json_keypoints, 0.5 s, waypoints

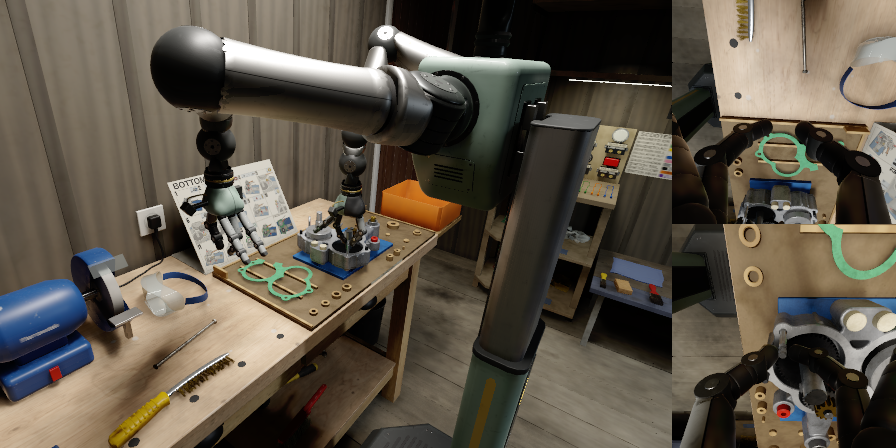R 369 -8 137, 0 -1 -100, 100 8 0, 8, tips 0 -14 145, 23 102 129, 0 12 145, -23 102 129. L 452 366 231, 0 0 -100, 100 -1 0, 21, tips 0 20 145, 23 -101 131, 0 -18 146, -23 -102 129. Base. Camera -198 833 632, 54 -74 -40, -80 -60 4
{"right": {"points": [369.1, -6.6, 257.3, 354.9, -8.8, 137.3, 383.0, -6.4, 137.3], "thumb": [0.0, -14.3, 144.8], "index": [23.0, 102.4, 129.4], "middle": [0.0, 11.7, 144.7], "ring": [-23.0, 102.4, 129.4]}, "left": {"points": [452.0, 366.4, 350.7, 471.8, 366.3, 230.7, 431.3, 366.6, 230.8], "thumb": [0.0, 19.8, 144.7], "index": [23.0, -100.9, 130.7], "middle": [0.0, -18.4, 146.4], "ring": [-23.0, -102.4, 129.4]}, "base": [0.0, 0.0, 0.000]}

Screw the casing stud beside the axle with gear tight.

{"right": {"points": [369.4, -6.5, 256.9, 359.3, -8.3, 137.0, 379.3, -6.7, 136.9], "thumb": [0.0, 3.3, 138.6], "index": [23.0, 101.6, 129.9], "middle": [0.0, 2.5, 140.9], "ring": [-23.0, 101.6, 130.1]}, "left": {"points": [452.0, 366.4, 350.8, 472.3, 366.2, 230.7, 430.9, 366.6, 230.9], "thumb": [0.0, 20.0, 144.7], "index": [23.0, -103.2, 128.5], "ring": [-23.0, -102.4, 129.6]}}
